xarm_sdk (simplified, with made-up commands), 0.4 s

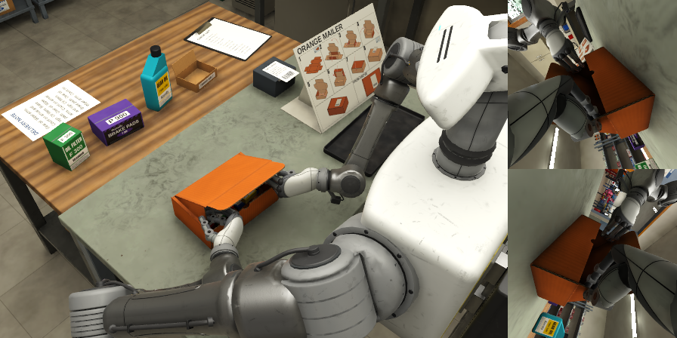R 536 -186 111, 98 -9 -19, 11 99 7, 0, tips 15 31 133, 23 46 133, 5 48 134, -11 52 131. L 556 25 112, 98 -11 -19, 9 99 -7, 0, tips 15 -30 133, 23 -45 132, 5 -47 133, -11 -51 131. Base. Camera -33 510 1087, 46 -51 -73, -75 -66 -1
right.set_servo_cartesian([536.2, -185.7, 111.0, 159.0, 78.1, 153.1])
right.set_gripper_position(0)
right.move_thumb(15.4, 30.8, 133.1)
right.move_index(22.9, 45.9, 132.6)
right.move_middle(5.0, 48.2, 133.7)
right.move_ring(-11.1, 51.7, 131.4)
left.set_servo_cartesian([556.0, 25.3, 111.8, -159.5, 78.1, -165.3])
left.set_gripper_position(1)
left.move_thumb(15.3, -30.1, 133.2)
left.move_index(22.6, -45.4, 132.4)
left.move_middle(5.4, -47.3, 133.3)
left.move_ring(-11.2, -51.2, 131.1)
base.move(0.0, 0.0, 0.0)

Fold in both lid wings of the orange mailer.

right.set_servo_cartesian([536.3, -186.4, 110.9, 159.1, 78.2, 153.2])
right.set_gripper_position(42)
right.move_thumb(14.9, 28.5, 132.4)
right.move_index(23.8, 51.0, 132.5)
right.move_middle(5.6, 53.5, 133.3)
right.move_ring(-11.1, 56.6, 131.4)
left.set_servo_cartesian([556.2, 25.7, 111.6, -159.6, 78.2, -165.3])
left.set_gripper_position(40)
left.move_thumb(14.7, -27.6, 132.6)
left.move_index(23.6, -49.6, 132.9)
left.move_middle(6.0, -52.6, 132.7)
left.move_ring(-11.2, -56.1, 131.0)
